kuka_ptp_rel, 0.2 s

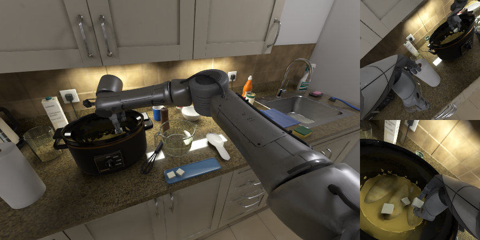R joints 96 28 -89 75 74 -69 74, 783 7 1087, -15 0 -99, 99 -5 -15, 12, tips 15 31 134, 16 71 135, 7 47 76, -11 44 68. L joints 110 105 -98 128 89 -56 38, 552 401 1231, 0 0 -100, -98 19 0, 89, tips 10 1 134, 25 -103 135, 7 -104 135, -11 -104 131. Torso joints 776. Base. Camera 139 -32 1497, 78 -33 -53, -38 -92 0

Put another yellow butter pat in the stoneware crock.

R: PTP_REL {A1 -0.98, A2 -1.52, A3 -0.48, A4 -2.84, A5 2.13, A6 0.72, A7 -2.10}
R: GRIP(9.8)
L: PTP_REL {A1 -0.15, A2 0.08, A3 -0.11, A4 0.15, A5 -0.23, A6 0.21, A7 0.10}
L: GRIP(88.6)
SET_torso({t1 1.7})
